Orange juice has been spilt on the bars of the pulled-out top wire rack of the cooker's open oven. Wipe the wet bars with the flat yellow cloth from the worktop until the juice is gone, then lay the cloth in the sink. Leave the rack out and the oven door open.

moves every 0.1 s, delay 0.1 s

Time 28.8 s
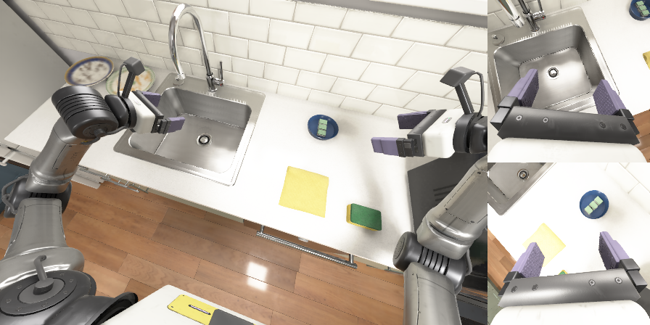C565 R588584312463576554579495561094e610617242 L448591336546564561572514432094e367608279 E518565

hold
E493499
E475497
E447494
E417491
E388488
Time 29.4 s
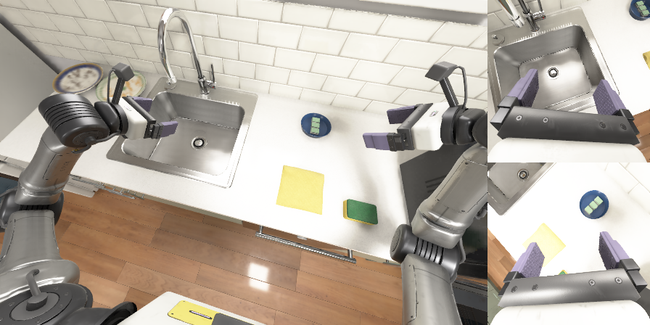C564 R578584322457576549571495570094e609617256 L436591328538564567580514441094e363609262 E510564

E363486
E345484
E335482
E332482
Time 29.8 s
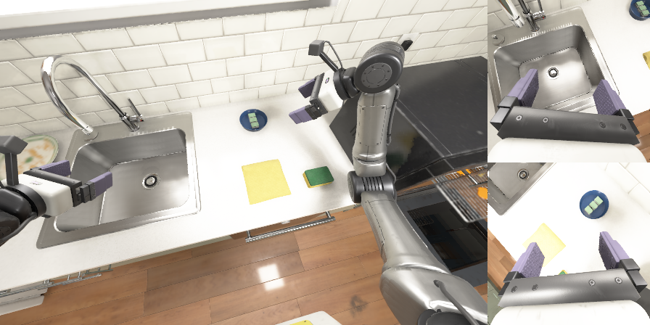C561 R520585350437576518521495598094e583618311 L398592279495564576599514494094e372609183 E478561

E337482
E350484
E370486
E396489
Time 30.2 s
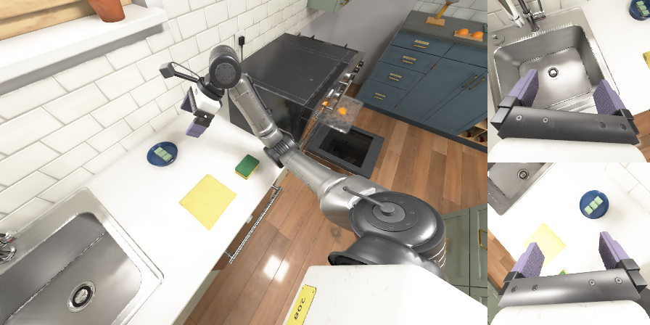C556 R444586336440576474455495589094e518619346 L395593204448564556581514558094e435610113 E438556

E426492
hold
hold
hold
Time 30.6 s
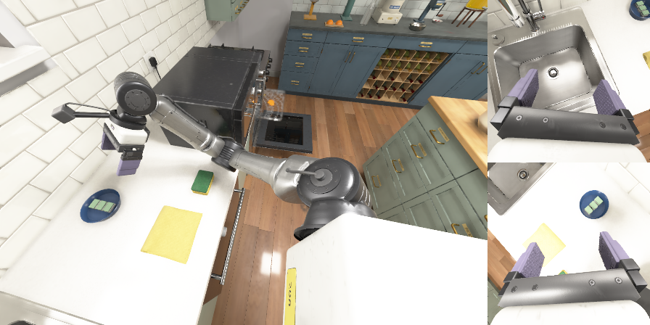C554 R416586314451576457430495571094e483619345 L410593173433564538559514579094e476611099 E421554

hold
hold
hold
hold
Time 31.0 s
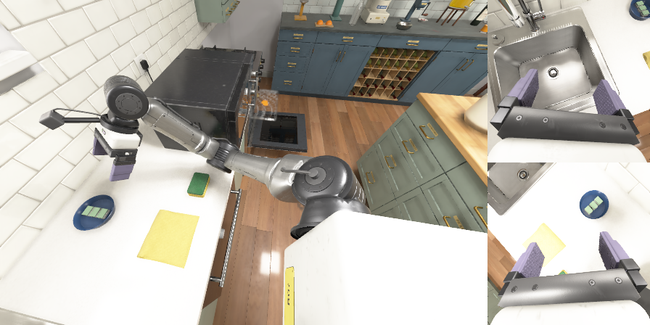C554 R415586313451576456429495570094e482619345 L411593172433564537558514580094e478611099 E420554

B500502498
B500512488
B500527473
B499542459
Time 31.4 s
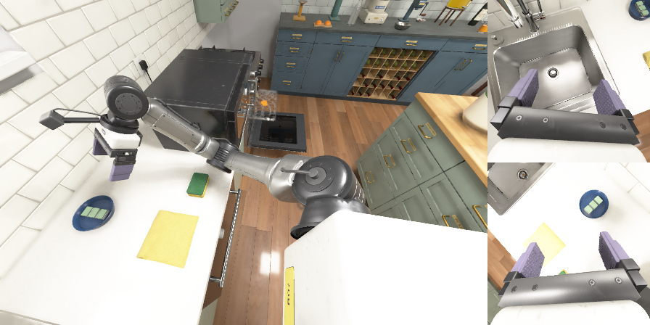C554 R416586313451576457429495570094e483619344 L411594172433564537558514580094e476611097 E420554

B498551450
B496552449
B495544456
B495531469
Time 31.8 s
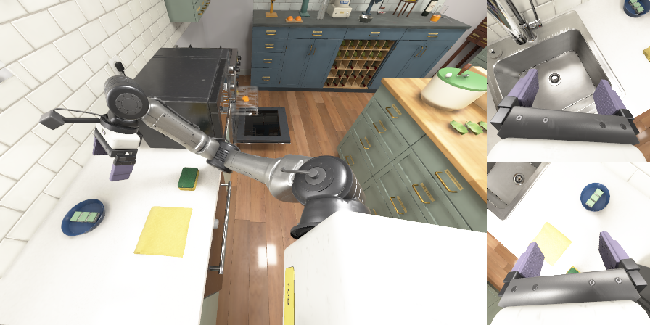C554 R415586313451576456429495570094e484619344 L411593171433565537558515580094e476611098 E420554

B497514485
hold
hold
hold
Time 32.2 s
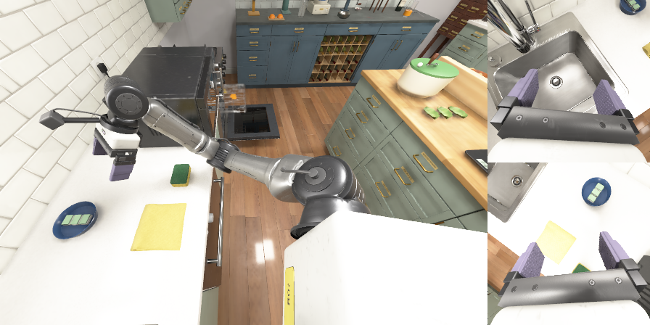C554 R415586313451576456429495570094e482619345 L411593172433564537558514580094e478611099 E420554

hold
hold
hold
R500510498500498500500e509503506 L505502489498500499500
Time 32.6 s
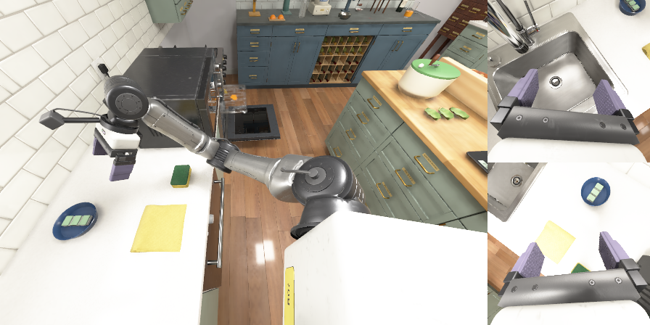C554 R415586313451576456429495570094e482619345 L411593172433564537558514580094e478611099 E420554

R501522496499496500500e517508510 L511504476495500498500
R504535492498494500500e522517506 L518507463491501498500e535491480
R504542489497493501500 L522508454489501498500e542501484
R505545487497493500500 L526509449487500497500e544510490
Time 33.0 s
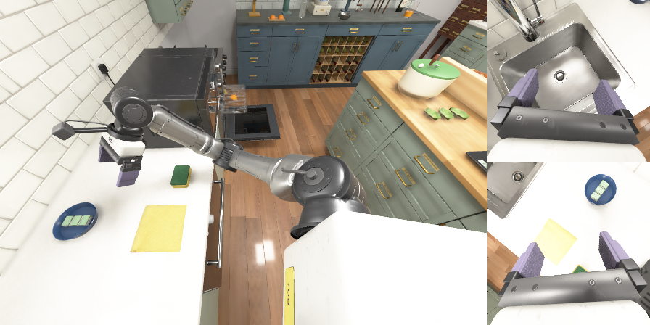C554 R416597311454575452424496565094e490626347 L416595160435569531559520578094e492608091 E420554

R506546484498494500500 L527510448486499497500
R508546481498497500500 L528510448486498497500
R510544478498501499500 L529510448487497497500
R512541474499505498500e522530479 L532510449490496497500
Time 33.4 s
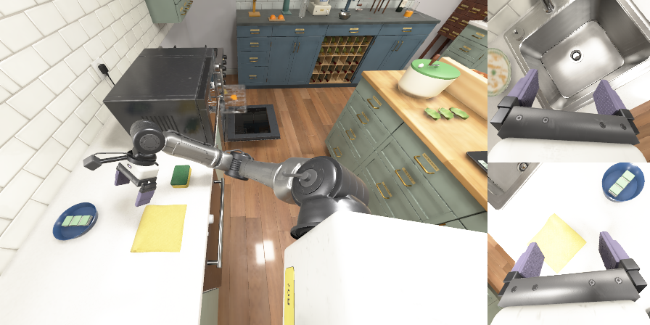C554 R419616304457573446420498561094e500637342 L427599138437576517559533574094e508617092 E420554

R513537472500508499500e521530475 L533511450493494497500e541523511
R513534473500510499500 L534511451496492497500e547513508
R512531476500511499500 L535511453498491497500e550505506
R508526485501508499500 L535510457500490497500e551500506
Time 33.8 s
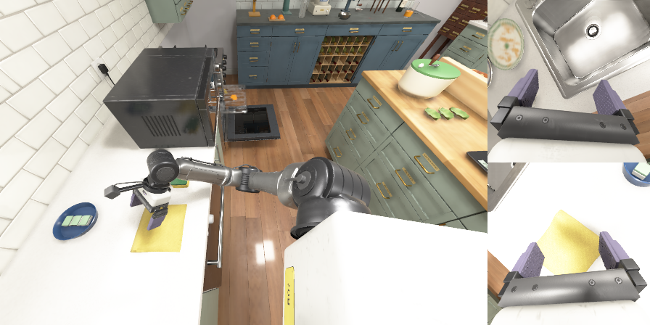C554 R424632292453573451428500570094e509648333 L441603118439579505554537576094e527623095 E420554

R504520493501504499500 L533509463500490498500e543502510
R501511499 L525506473500492499500
R500504500 L516505483500494499500
L507502492
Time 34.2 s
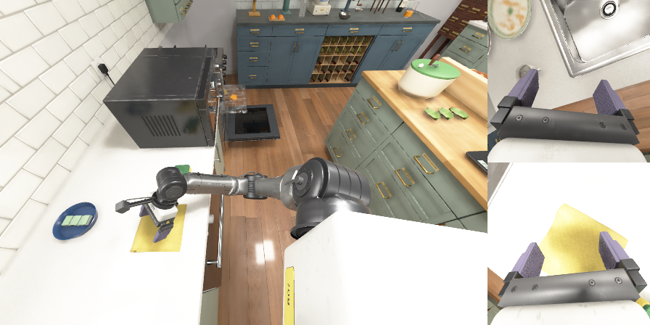C554 R426639289451574455432500574094e513651331 L453606104441581498545536582094e541625099 E420554

hold
L500500500
hold
hold
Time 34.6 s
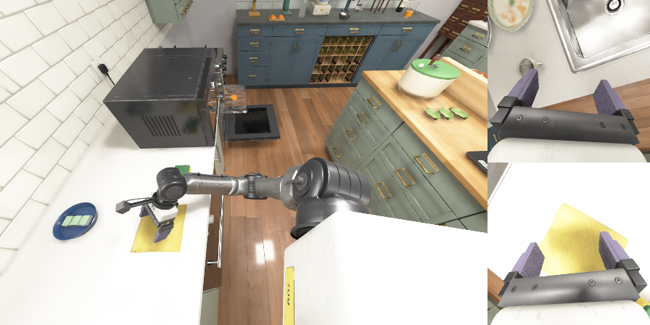C554 R426639289451574455432500574094e513651331 L455607103441581496544535583094e541625099 E420554

hold
R500508500e505507490
R500516500e509512481
R500519499e510511484
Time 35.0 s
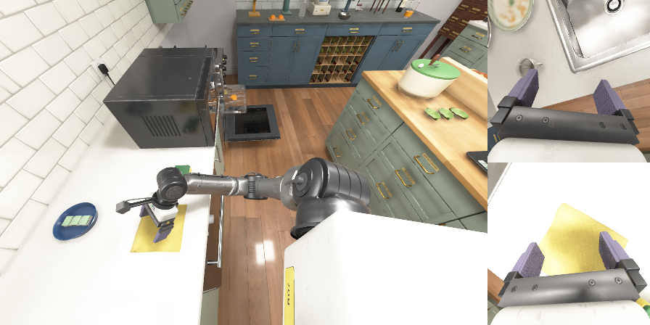C554 R426641289451574455432500574094e515653327 L454607103441581496544535583094e541625099 E420554

R500516500
R500512501
R500510501
R500507500
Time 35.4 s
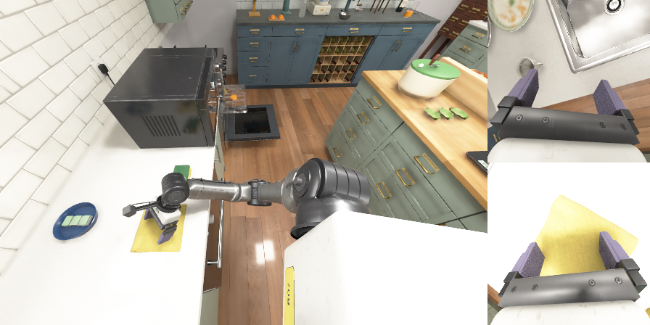C554 R426647289451574455432500574094e518655325 L455607103441581496544535583094e541625099 E420554

hold
hold
R500503499
R500504499500501501490
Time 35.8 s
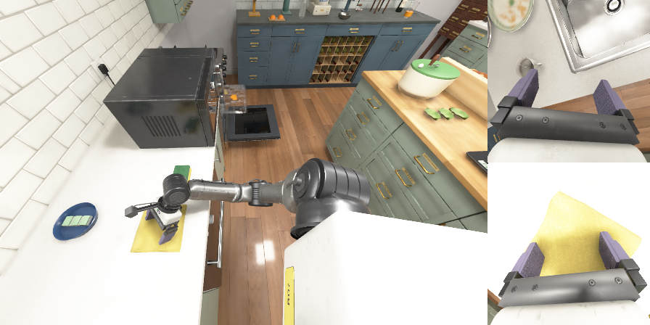C554 R426648289451574454432500574094e518655325 L455607103441581496544535583094e541625099 E420554

R500504500500501500490
R500504499500500500490
hold
hold
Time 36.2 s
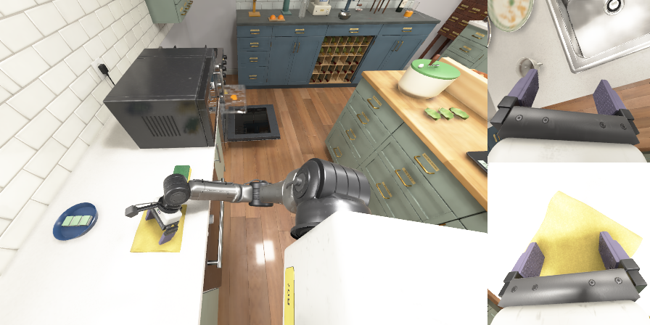C554 R426648289450574454432501574091e518655325 L454607103441581496544535583094e541625099 E420554

R500504500501500500490
R500504500501500500490
R500504500501500500490
R500504500501501500490
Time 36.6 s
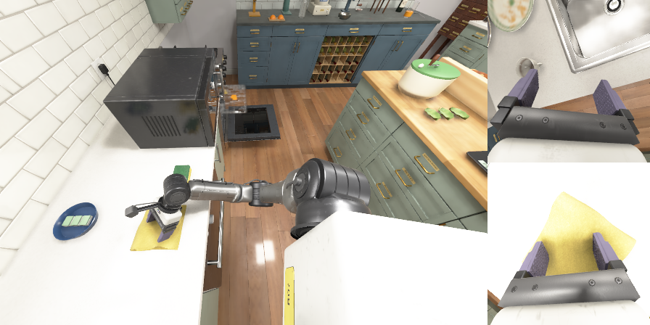C554 R426648289450574454432501574071e518655325 L454607103441581496544535583094e541625099 E420554

R500504500501500500490
R500504500501500500490
R500504500501500500490
R500504500501500500490
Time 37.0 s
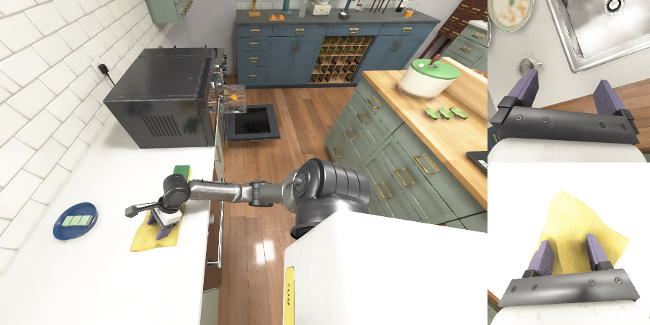C554 R426648289450574454433501574052e518655325 L454607103441581496544535583094e541625099 E420554

R500505500501500500490
R500505500501500500490
R501504500501500500490
R501504500501500500490
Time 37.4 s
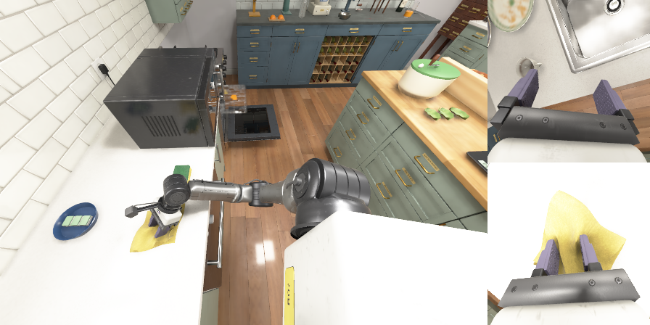C554 R426648289450574454432500574033e518655325 L454607103441581496544535583094e541625099 E420554

R500505501501501500490
R500505501501500500490
R500504500501500500490
R501504500501500499491
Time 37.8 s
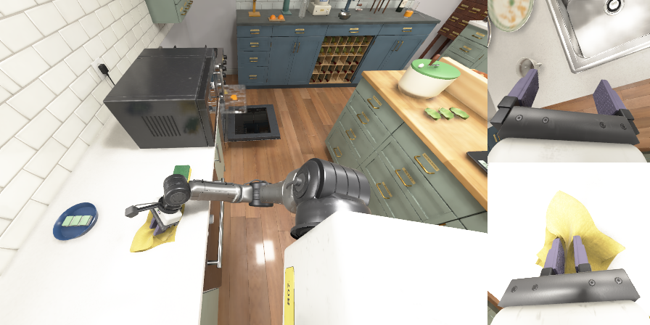C554 R426648289450574454432500574015e518655325 L454607103441581496544535583094e541625099 E420554

R501504500500500499494
R500504500500500500495
hold
hold
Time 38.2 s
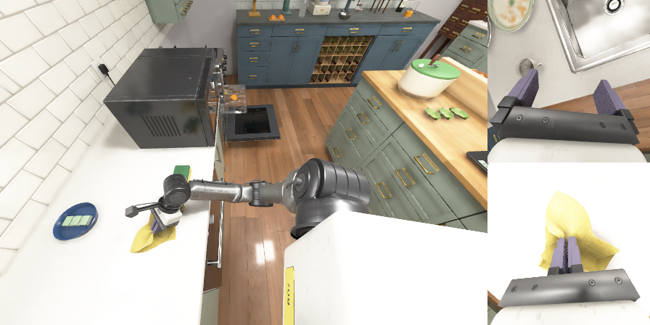C554 R426648289450573454433500574004e518655324 L454607103441581496544535583094e541625099 E420554

hold
R501504500500500499490
hold
hold
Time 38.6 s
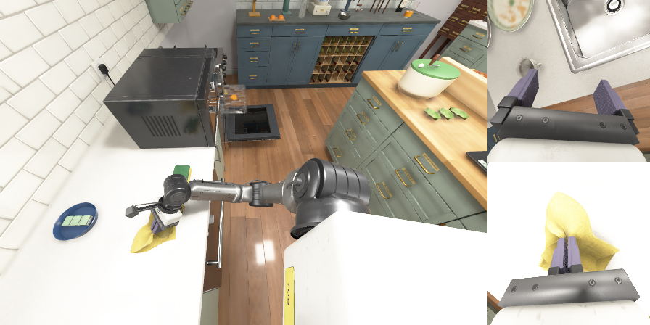C554 R426648289450573454433500574004e518655324 L454607103441581496544535583094e541625099 E420554

hold
R502493501 L503501497500499500500e506498500
R505480503 L506501495500498500500e512495500
R513466510500498500500 L509502493500497500500e515495501
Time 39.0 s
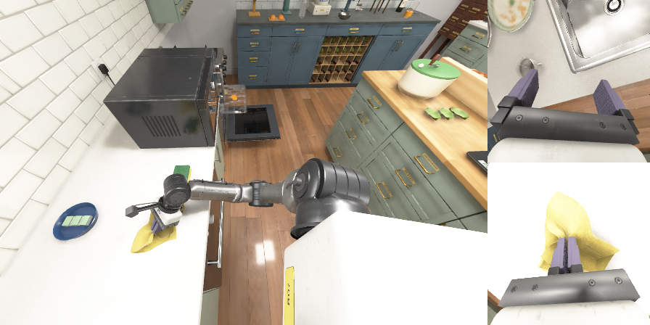C554 R426646290450574454433500574004e517655326 L455607102441581496543535583094e543624099 E420554

R521461518500497501500 L510502492500497500500e515496503
R530464525499497501500 L512503490500496500500e514499505
R535469529499497500500 L514503488500495500500
R538476533499498500500 L516504487500495500500
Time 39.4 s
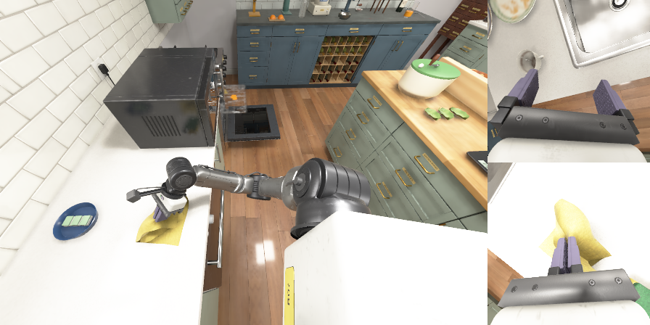C554 R436631298451573452430500572004e520651335 L460608098442581493539535585094e549624101 E420554

R538479535 L517504487500494500500
R539484537499499501500 L519504487500493499500
R539486538499500501500 L520503487500493499500
R539489539499501500500 L519503487500493500500
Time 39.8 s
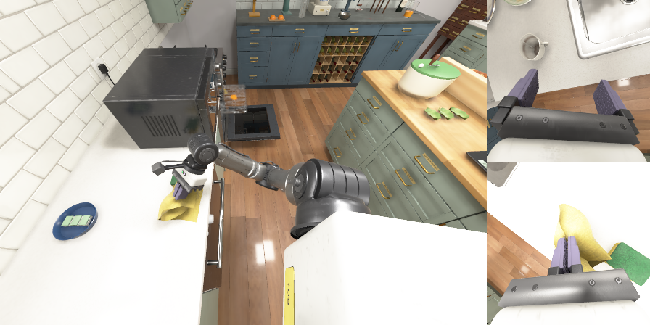C554 R452623313451572451429500571004e534647344 L467609093443581488531535588094e555626106 E420554

R539490539499503500500e549483520 L519504487500493500500
R538491541499504500500e551484516 L520503488499492500500
R538492542500505500500e551483511 L521503489499492500500
R536493542500507501500e548485504 L520503489500492501500
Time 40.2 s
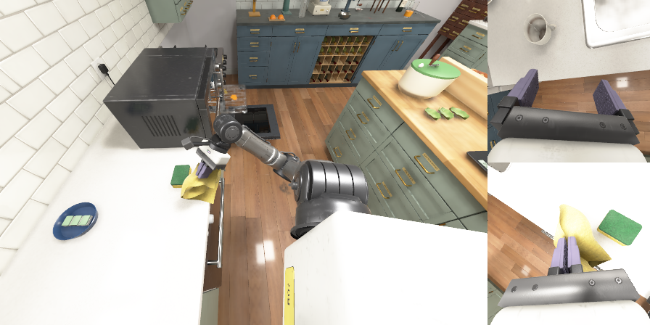C554 R469618329448571452433500574004e555641350 L476610087444581481521536591094e561628111 E420554

R534494543500508501500e542489499 L520503489500492501500
R534495545499510500500e541487498 L521503491500492500500
R532495547499512500500e535489495 L521502492499493500500
R531495548500514500500 L521502492499493500500
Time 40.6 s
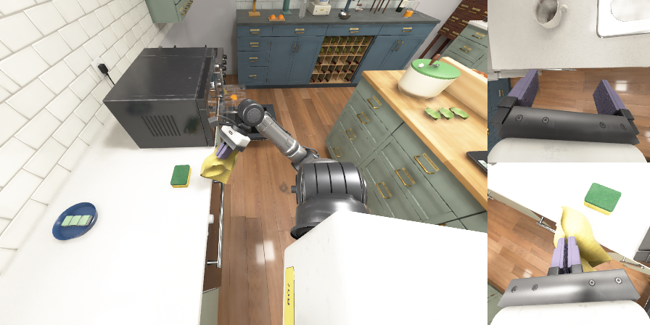C554 R483615347442570459443500582004e572635350 L484611083446581475510536593094e566630116 E420554

R530495549500516500500e526492493 L520502492500492500500
R527496548500518499500e527486497 L520502493500492501500
R525495549501519499500e521488498 L522502493500492501500
R523495548501519499500e512494498 L523502494499492500500
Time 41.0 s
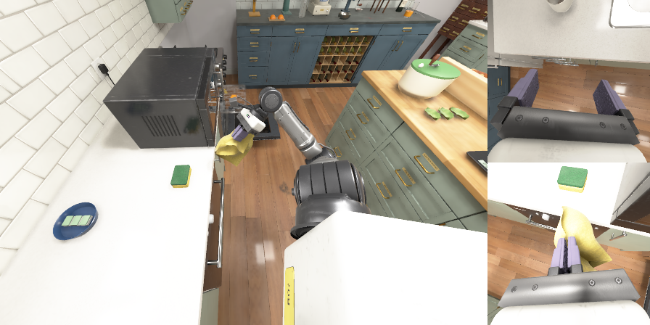C554 R495613368434570474463500593004e582631348 L493612080448580469500536593094e571631122 E420554

R521496545500520498500 L522501494499493500500
R520496545500520498500 L520500495500493500500
R521495546501520498500 L519500496500494501500
R522494548501518497500 L517501497499494501500
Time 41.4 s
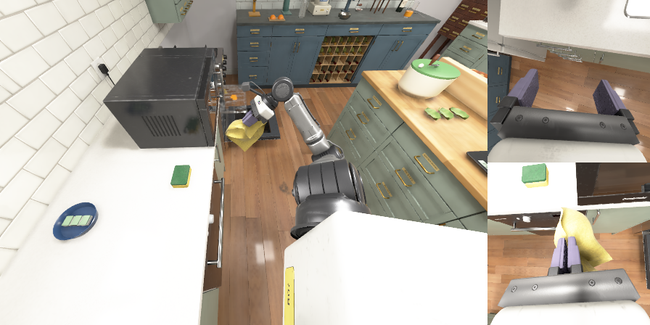C554 R505611387431572493490500599004e584629348 L502612077452580463490537593094e575632128 E420554

R525494549500517496500 L515501498499495500500
R526495545500512496500 L512500499500496500500
R525496537500507496500 L509500499500497500500
R520498526500503497500 L506500499
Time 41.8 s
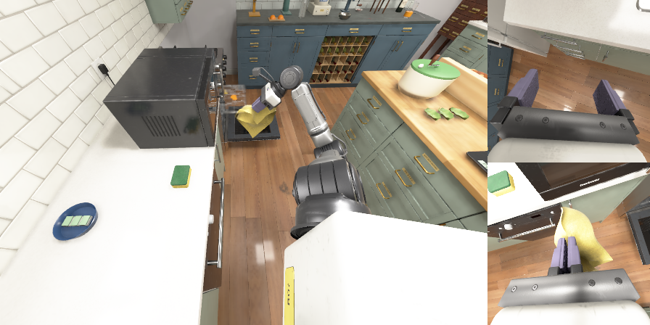C554 R515608406434575506510500600004e585623353 L508613077454579460483537591094e577632131 E420554

R513499516 L504500499500499500500
R506500507500501499500
R502500502 L501500499
hold
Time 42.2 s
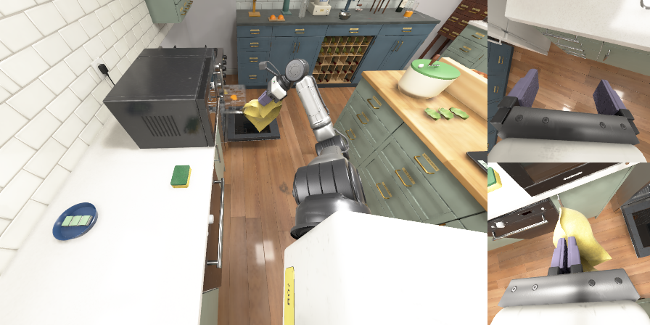C554 R520607412436577508512500599004e585621354 L510613076454579459482537591094e578632132 E420554

hold
hold
hold
hold
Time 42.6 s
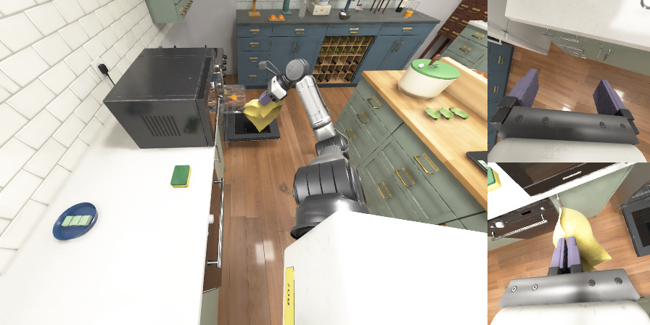C554 R520607412436577508512500599004e585621354 L510613076454579459482537591094e578632132 E420554

B501498500
B502493501
B503488501
B504482501
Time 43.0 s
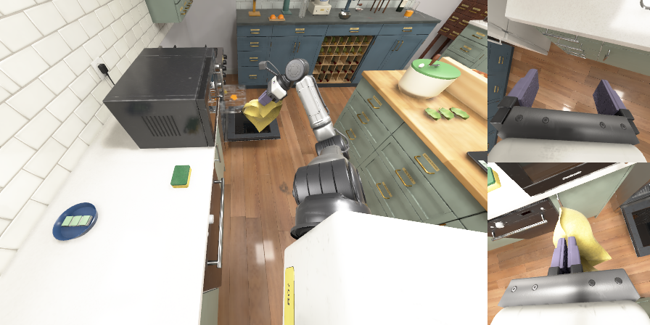C554 R520608412436577508512500599004e585621355 L510612076454579459482537591094e578632133 E420554

B504477501
R500500501 B506471502
B507466502
B508461503
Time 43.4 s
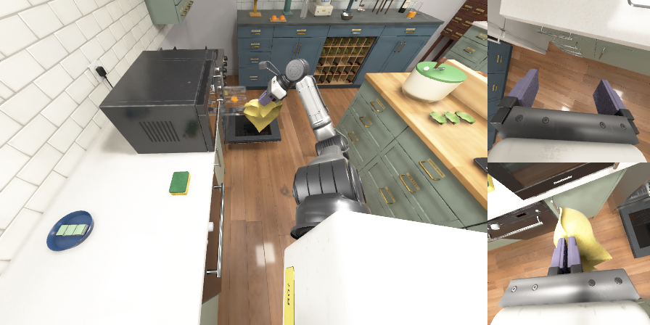C554 R520608412436577508512500599004e585621356 L510613076454579459482537591094e578632134 E420554

B509457503
B510453503
B510448503
B511444504
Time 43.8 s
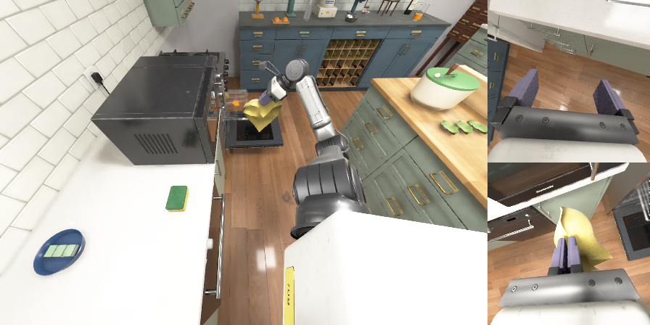C554 R520608412436577508512500599004e585621357 L510613076454579459482537591094e578632135 E420554

B512441504
B512437504
B512434504
B512432505
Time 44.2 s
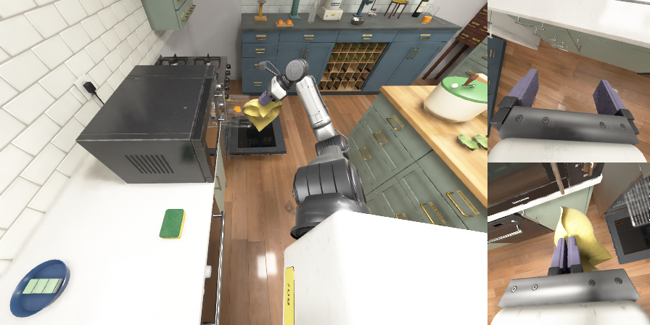C554 R520608412436577508512500599004e585621358 L510613076454579459482537591094e578632136 E420554

B513430505
B513428505
B513426504
B513425505
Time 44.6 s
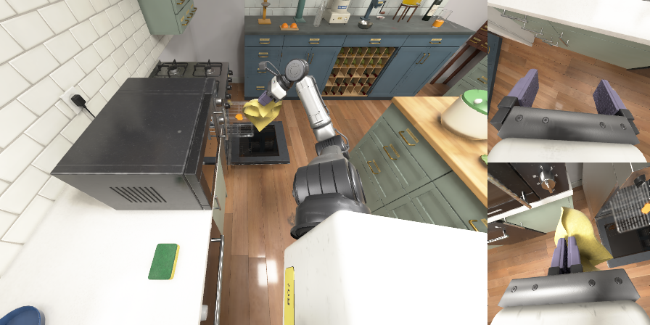C554 R520608412436577508512500599004e585621358 L510613076454579459482537591094e578632136 E420554

B513424505
B512424505
B512425505
B512426505
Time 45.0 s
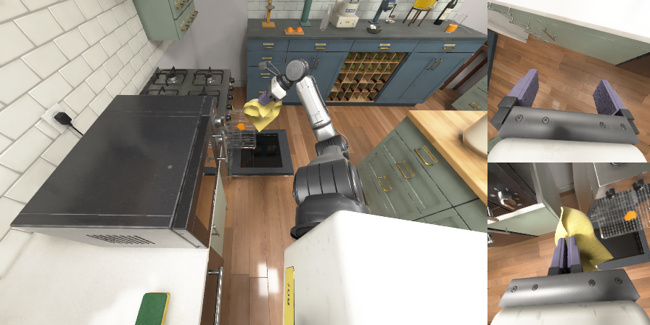C554 R520608412436577508512500599004e585621358 L510613076454579459482537591094e578632136 E420554

B511427505
B510428504
B510430504
B510432504
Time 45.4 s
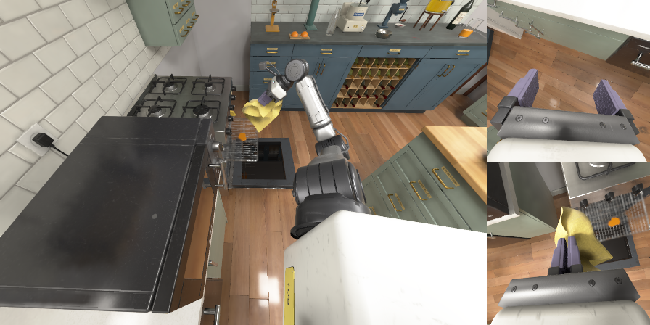C554 R520608412436577508512500599004e585621358 L510613076454579459482537591094e578632136 E420554

B509435505
B508438504
B508442504
B507445503
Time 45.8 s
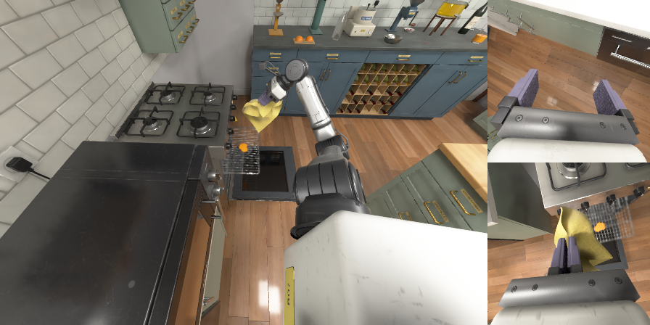C554 R520608412436577508512500599004e585621357 L510613076454579459482537591094e578632135 E420554

B506450503
B506454503
B505459503
B504463503
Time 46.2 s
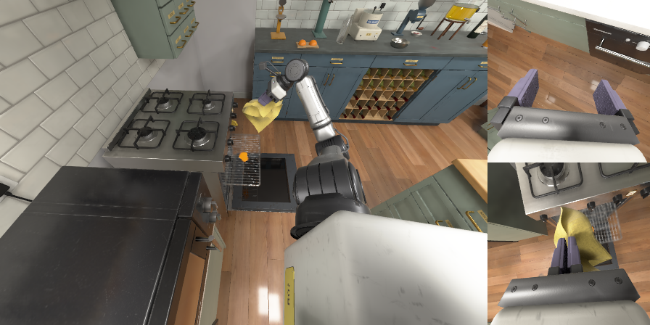C554 R520608412436577508512500599004e585621356 L510613076454579459482537591094e578632134 E420554

B504468502
B503473502
B502479501
B502485501
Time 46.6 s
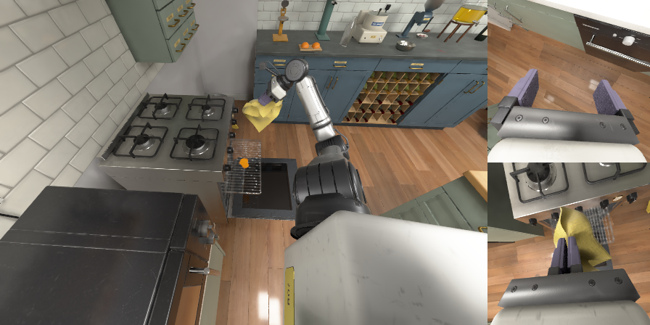C554 R520607412436577508512500599004e585621355 L510613076454579459482537591094e578632133 E420554

B501491500
B500496500
hold
hold
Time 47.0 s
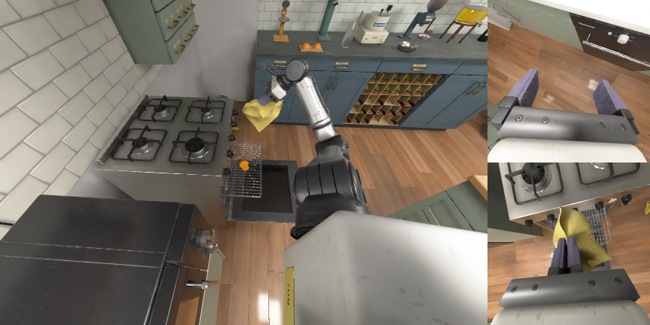C554 R520608412436577508512500599004e585621354 L510613076454579459482537591094e578632132 E420554

hold
hold
hold
hold
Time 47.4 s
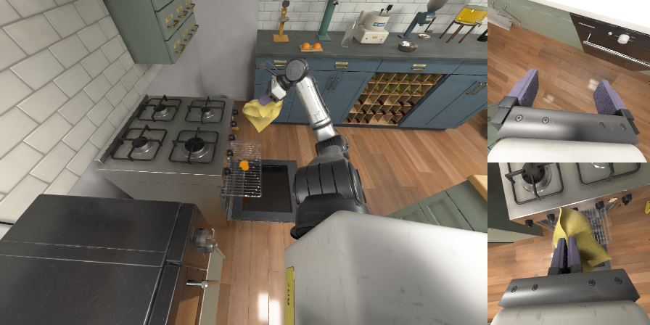C554 R520608412436577508512500599004e585621354 L510613076454579459482537591094e578632132 E420554

hold
hold
hold
R500502500 L500502500
